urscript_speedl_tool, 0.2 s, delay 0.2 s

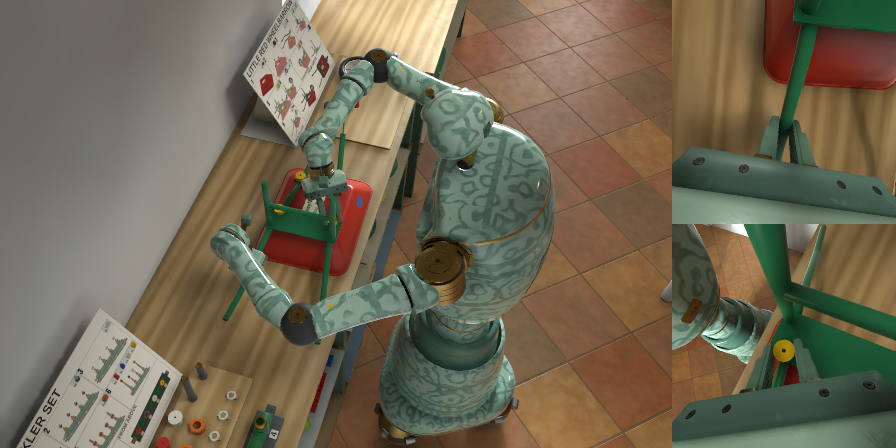R -9 1431 1075, 19 84 -51, -94 0 -35, 28. L -218 1494 967, 15 94 31, 90 0 -43, 15. Base. Camera 2391, 0 80 59, 100 0 0

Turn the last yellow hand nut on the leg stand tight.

speedl(in_tool([-0.003, -0.004, -0.001, -0.81, 0.01, 1.22]), a=5) # right
rq_move(255) # right
speedl(in_tool([0.000, 0.000, 0.000, 0.00, 0.00, 0.00]), a=5) # left
rq_move(254) # left
set_base([0.000, 0.000, 0.00])
